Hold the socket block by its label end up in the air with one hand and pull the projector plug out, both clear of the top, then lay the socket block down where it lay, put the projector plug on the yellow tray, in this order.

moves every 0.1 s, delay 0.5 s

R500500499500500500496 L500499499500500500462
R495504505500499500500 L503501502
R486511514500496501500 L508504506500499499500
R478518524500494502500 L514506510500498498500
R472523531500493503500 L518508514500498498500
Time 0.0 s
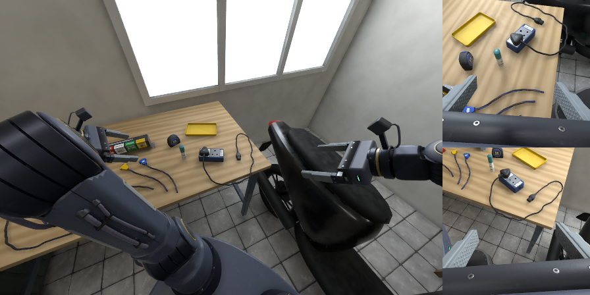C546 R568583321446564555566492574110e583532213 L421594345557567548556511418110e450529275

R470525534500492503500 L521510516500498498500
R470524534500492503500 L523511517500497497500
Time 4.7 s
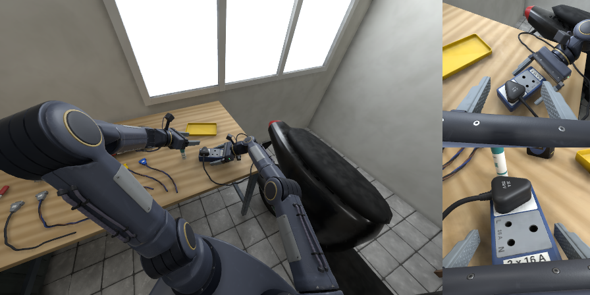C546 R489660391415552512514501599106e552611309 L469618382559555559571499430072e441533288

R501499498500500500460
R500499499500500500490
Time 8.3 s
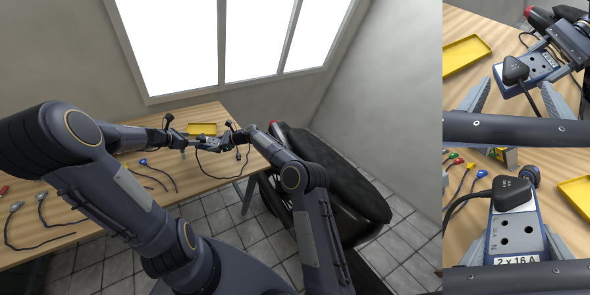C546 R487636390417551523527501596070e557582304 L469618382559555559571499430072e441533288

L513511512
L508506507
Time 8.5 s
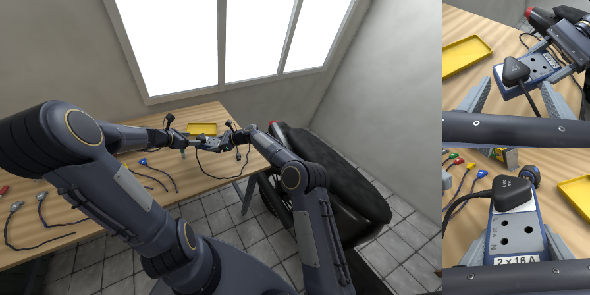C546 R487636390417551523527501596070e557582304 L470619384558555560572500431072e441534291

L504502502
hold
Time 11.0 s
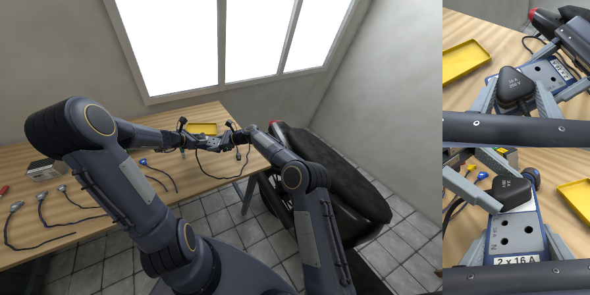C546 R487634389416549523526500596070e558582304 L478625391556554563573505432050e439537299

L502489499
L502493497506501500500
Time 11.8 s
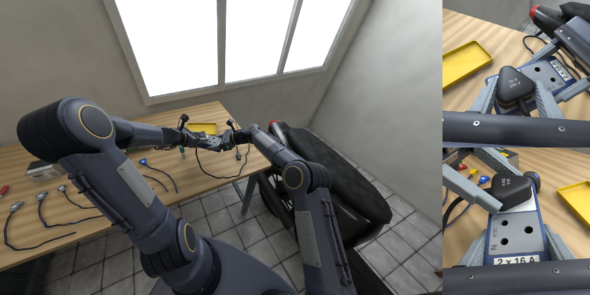C546 R487634389415548523526500596070e558582304 L478623391554555564573508432050e440537297

L501489499496501500500
L502494497507501500500
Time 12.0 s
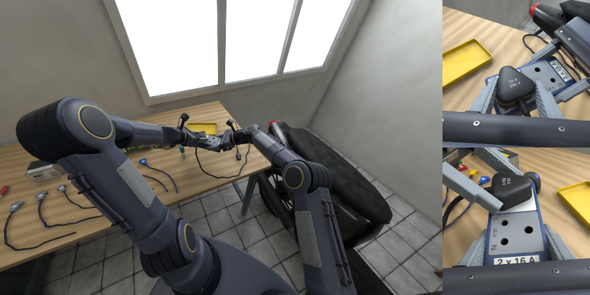C546 R487633390415547523527501596070e558582304 L479623392554557562572506431050e440536297

L501494496507501500500
L501490498496501499500
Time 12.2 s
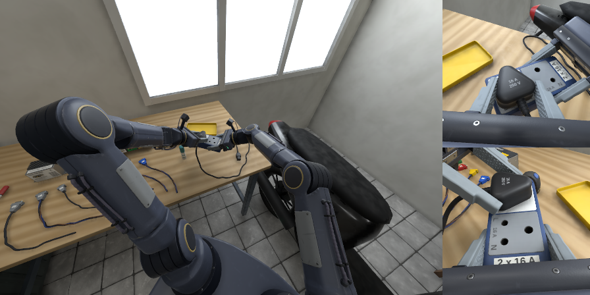C546 R487634389415547523526501596070e558582304 L478623391554556563573507432050e440536297

L501490499496501499500
L502494497506501500500
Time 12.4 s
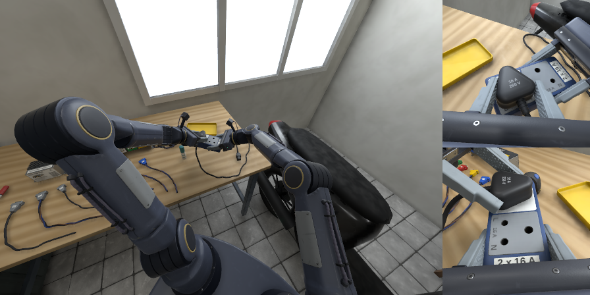C546 R487633390415547523527501596070e558582304 L478622391554557562572506431050e440536297

L501493496
L501489498496501500500
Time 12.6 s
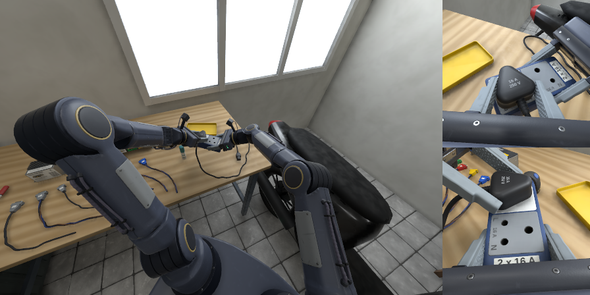C546 R487634389415548523526500596070e558582304 L478622391553555564573509432050e440536296

L501490499495501500500
L502494497507501500500
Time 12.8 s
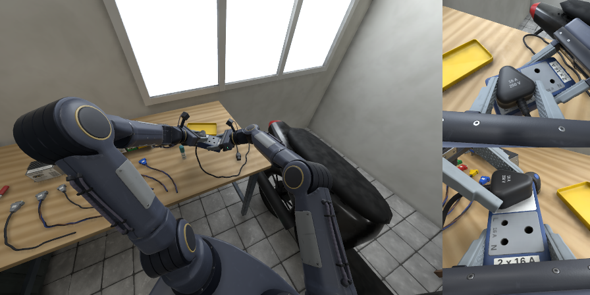C546 R487633390415548523527501596070e558582304 L479622391554557562572507431050e440536296

L501494496508501500500
L500490498496500499500
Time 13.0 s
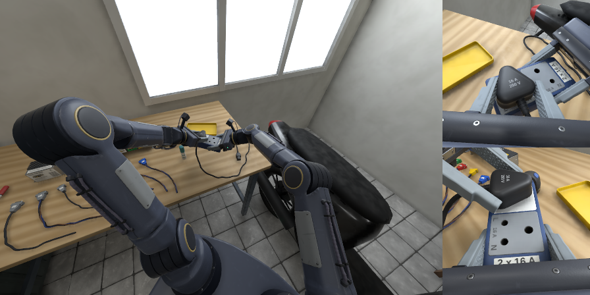C546 R487634389415548523526500596070e558582304 L478622391553555564572509432050e440536296

L501490499495501500500
L502493497507501501500
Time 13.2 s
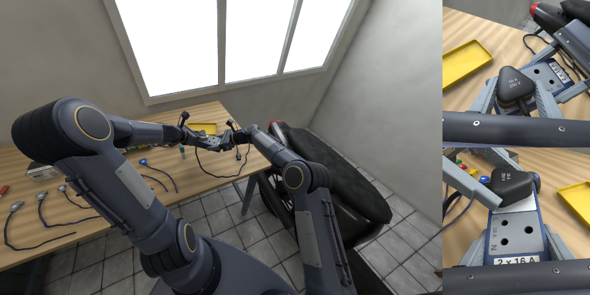C546 R487633389415547523527501596070e558582304 L479621391553559561572506431050e440536296

L500494496508501500500
L499493498496500500500
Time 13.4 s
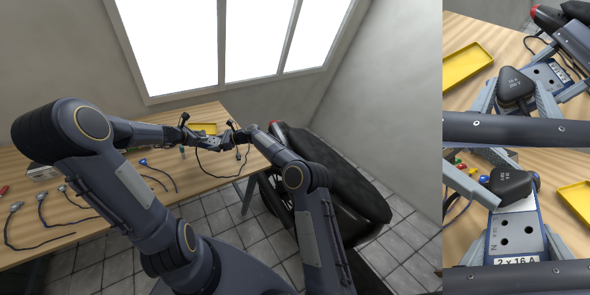C546 R487634389415548523526500596070e558582304 L479621391553555564572510432050e440536295

L501494500
L501497498504500501500
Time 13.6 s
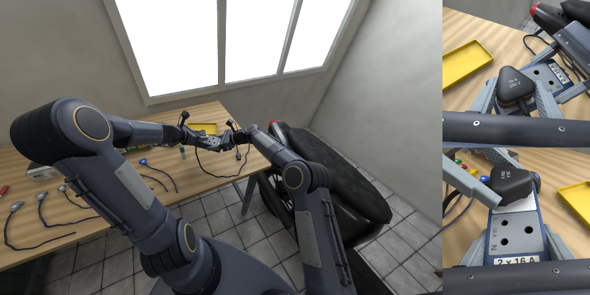C546 R487634389416548523527501596070e558582304 L479620391553559561572506431050e440536295

L501497497509500501500
L500493497501500500500
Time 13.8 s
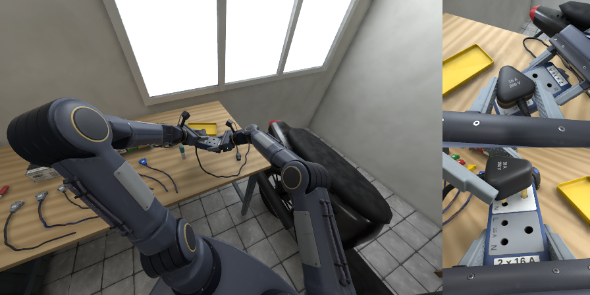C546 R487636389417551523527501596070e557583304 L479619391553555565572511431050e440535294

L501492499495500500500
hold
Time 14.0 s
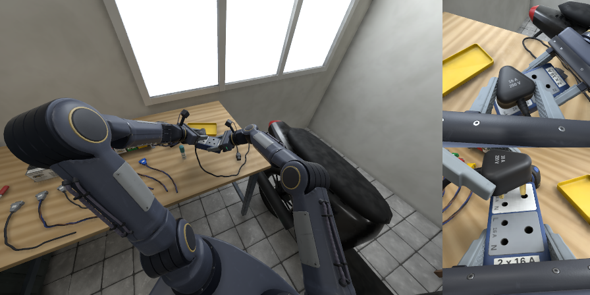C546 R487636390417551523527501596070e557582304 L479618391553558562572508431050e441535294

hold
hold
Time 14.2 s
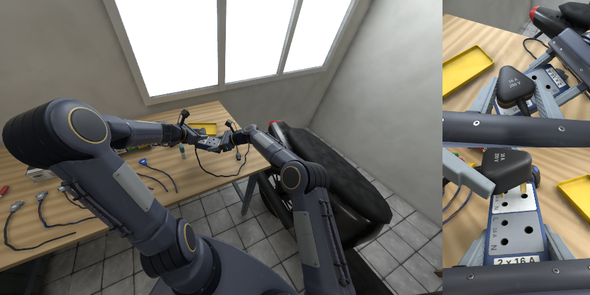C546 R487636390417551523527501596070e557582304 L479617391553554565572513431050e440535293

L500499498
R501501499
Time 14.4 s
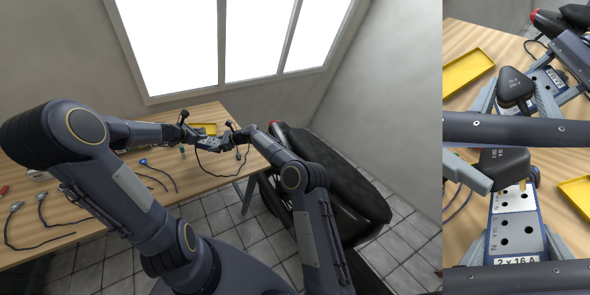C546 R487636390417551523527501596070e557582304 L479616391553557563572510431050e441534292

R502512500500498499500
R503525500500495498500
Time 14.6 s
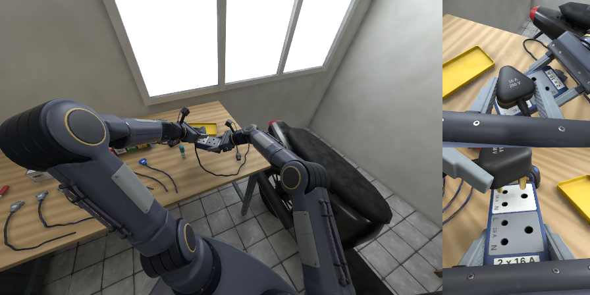C546 R487636390417551523527501596070e557582304 L479616391553557563572510431050e441534292

R504535500500492498500
R504538501499492498500
R504535500499494499500
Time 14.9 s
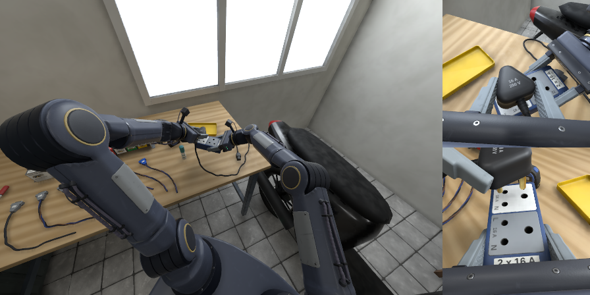C546 R487637390417551523527501596070e557583304 L479616391553557563572510431050e441534292

R502527500500497499500
R501519499
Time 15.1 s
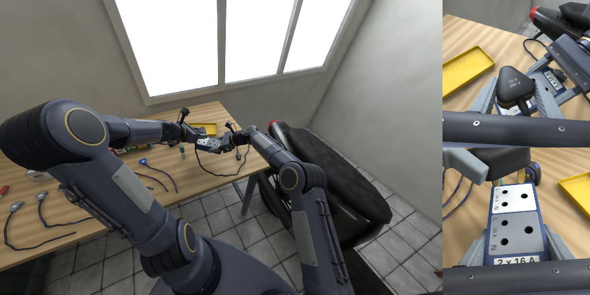C546 R488642390417553520524501597070e556588306 L479616391553557563572510431050e441534292

R500512498
R501504498
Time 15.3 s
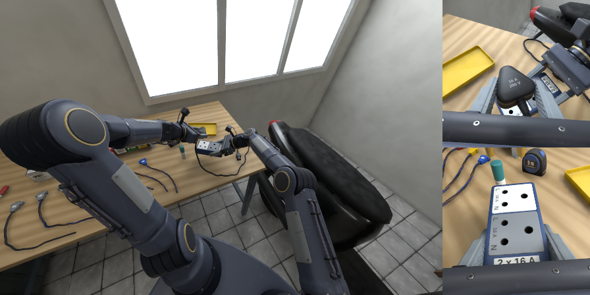C546 R489651390417554514517501599070e553599308 L479616391553557563572510431050e441534292

R501500498
hold
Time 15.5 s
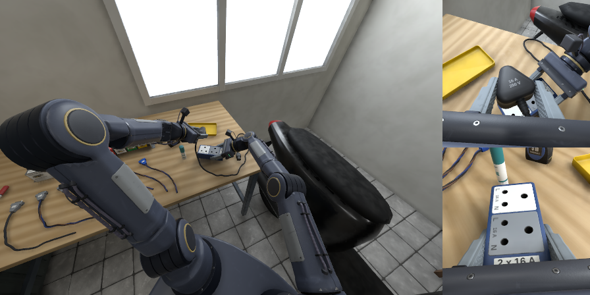C546 R489657391417555511515501599070e551607308 L479616391553557563572510431050e441534292

hold
R501498498500500500500
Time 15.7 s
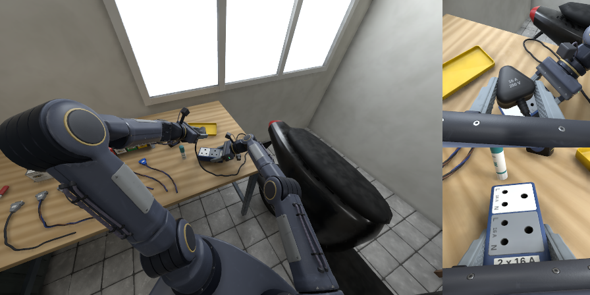C546 R489660391417555511514501599070e551610309 L479616391553557563572510431050e441534292

hold
hold
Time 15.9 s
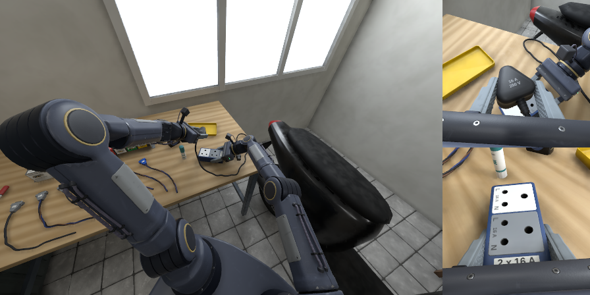C546 R489661391417554512514501599070e551610309 L479616391553557563572510431050e441534292

hold
R500499498500500500536
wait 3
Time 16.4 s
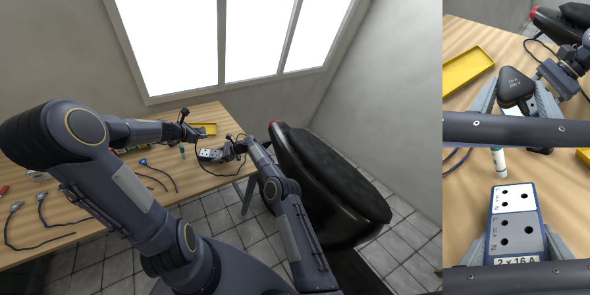C546 R489661391417554512514501599070e551610309 L479616391553557563572510431050e441534292

hold
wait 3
R501498498
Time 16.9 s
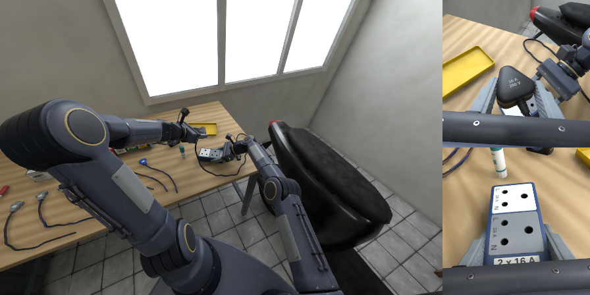C546 R489661391417554512514501599075e551610309 L479616391553557563572510431050e441534292

R508490497
R517479496
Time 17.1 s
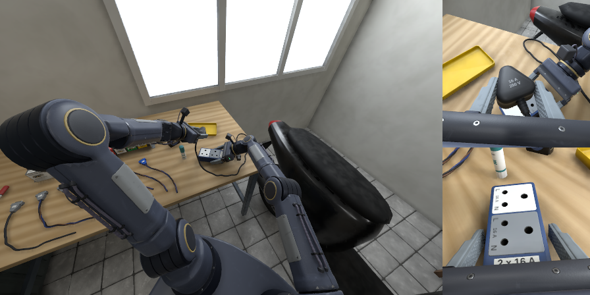C546 R489661391417554511514501599104e551610309 L479616391553557563572510431050e441534292

R525469496
R529465495
R529465494
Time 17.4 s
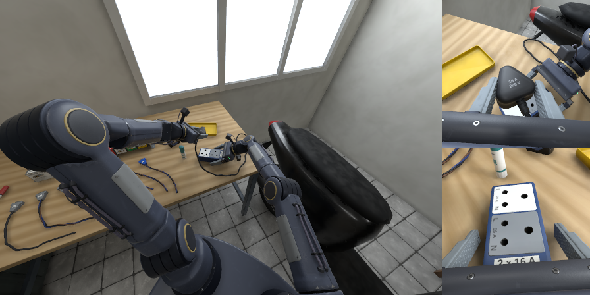C546 R489661391417555511514501599106e551610309 L479616391553557563572510431050e441534292

R527466494500499499500
R523472495
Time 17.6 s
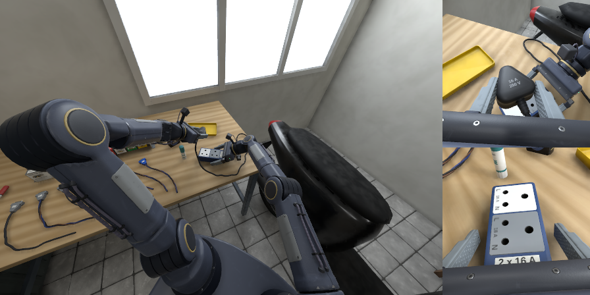C546 R493656390417554512515501599106e555604308 L479616391553557563572510431050e441534292

R518478496
R511487497
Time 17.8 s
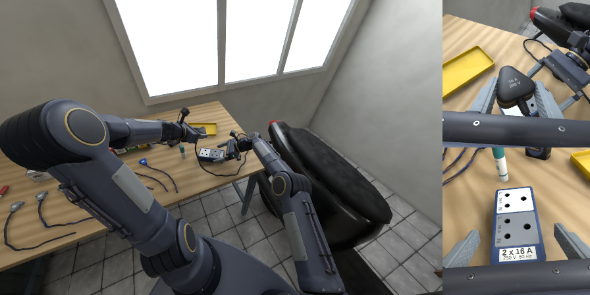C546 R497651390417554512515501599106e559597308 L479616391553557563572510431050e441534292

hold
R500499498
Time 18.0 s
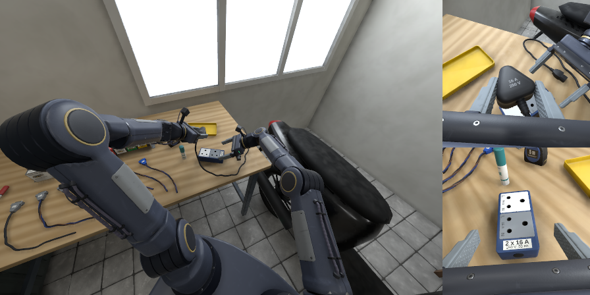C546 R504643389417555512515501599106e563591306 L479616391553557563572510431050e441534292

hold
hold
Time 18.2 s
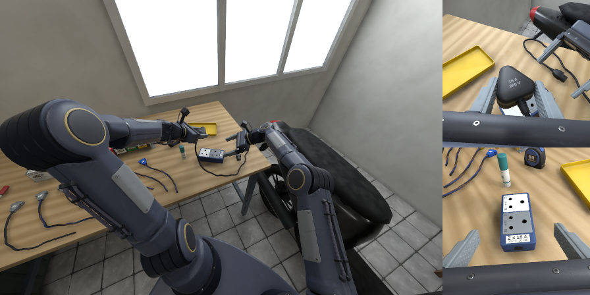C546 R508638388417555511514501599106e565588305 L479616391553557563572510431050e441534292

L500500507
L500503518500501499500
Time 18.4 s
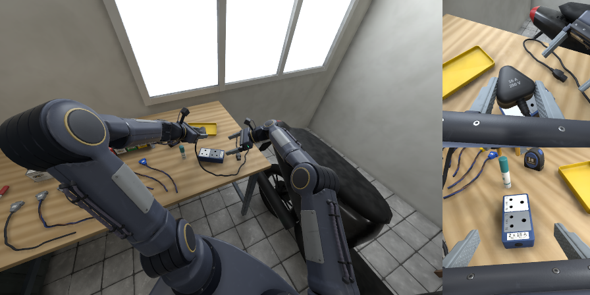C546 R510636388417555511514501599106e566587305 L479616391553557563572510431050e441534292

L499506531499502498500
L499507542499502498500
L499507546499502499500
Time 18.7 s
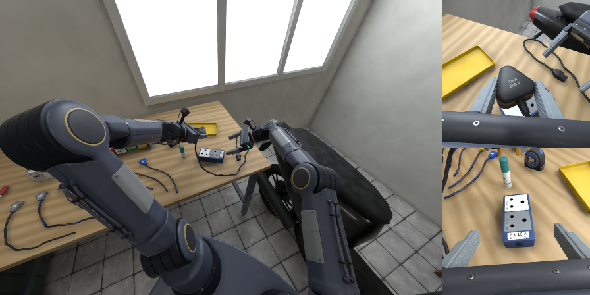C546 R510636388417555511514501599106e566587305 L479616391553557563572510431050e441534292

L499508548499502499500
L499507547499502498500
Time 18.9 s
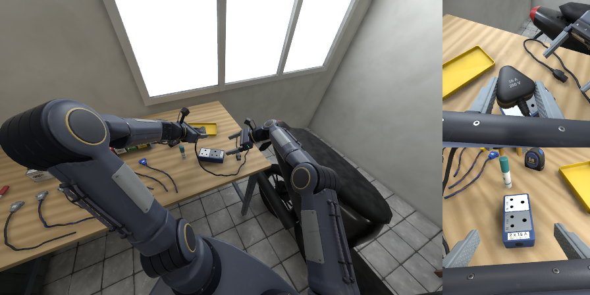C546 R510636388417555511514501599106e566587305 L479617395553557563571509431050e440536296

L498507548500502498500
L498507548500502498500
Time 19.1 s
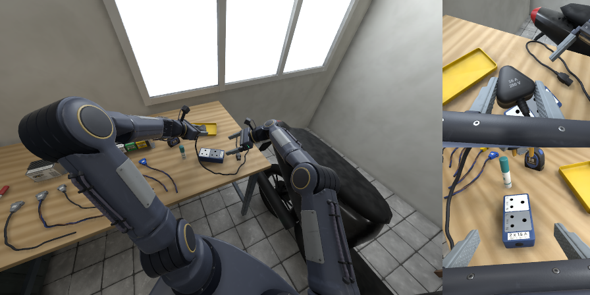C546 R510636388417555511514501599106e566587305 L478618401555557561571508429050e439540305

L498508548499501498500
L499508547499501498500
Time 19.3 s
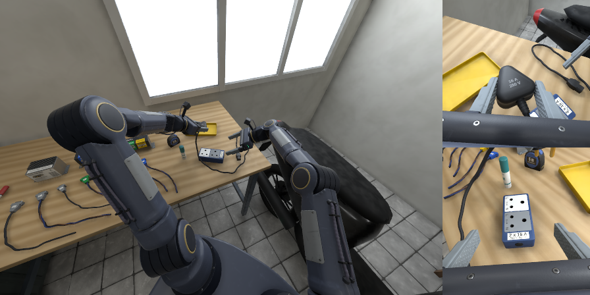C546 R510636388417555511514501599106e566587305 L478620412557557559569506428050e439545314

L499509547500502498500
L498518540500502499500
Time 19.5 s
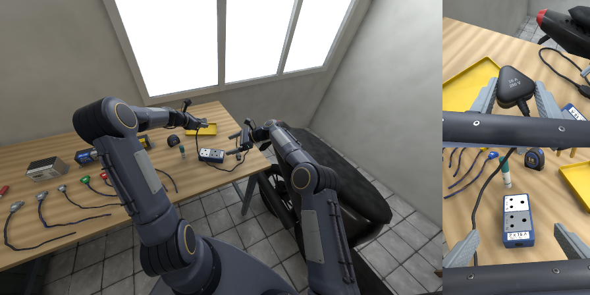C546 R510636388417555511514501599106e566587304 L478622423559557558568504427050e440551323

L498530530500501499500
L497536516
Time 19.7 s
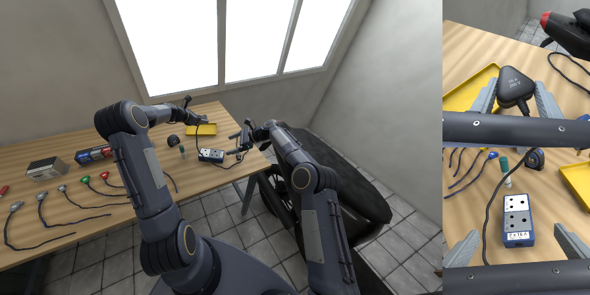C546 R510636388417555511514501599106e566587304 L477624434560556556567503425050e442559332

L497537504500500499500
L497531497
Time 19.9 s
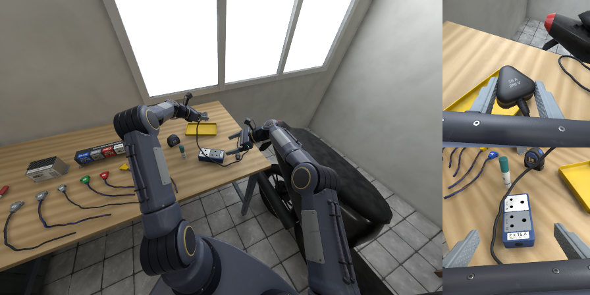C546 R510636388417555511514501599106e566587304 L477627447563556554565501424050e445569341

L499526495
L499521495
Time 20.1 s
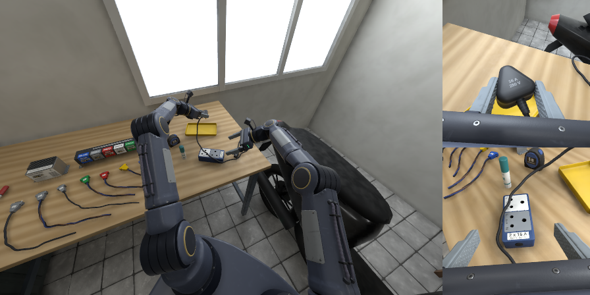C546 R510636388417555511514501599106e566587304 L477632453563556553564500423050e447581347

L499515496
L500507497
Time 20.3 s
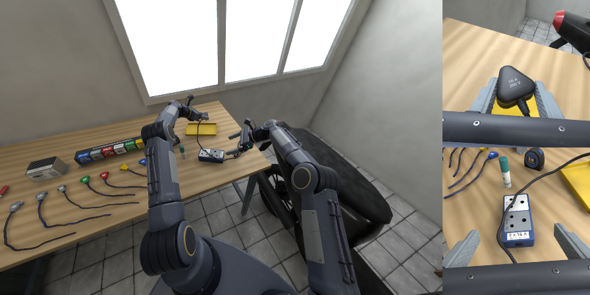C546 R510636388417555511514501599106e566587304 L476641456564556553564500423050e446588349

L500501498
hold
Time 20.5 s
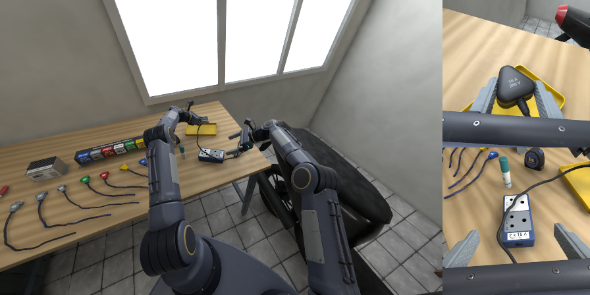C546 R510636388417555511514501599106e566587304 L475649455564556553564499423050e446590350

hold
L500501498500500500527
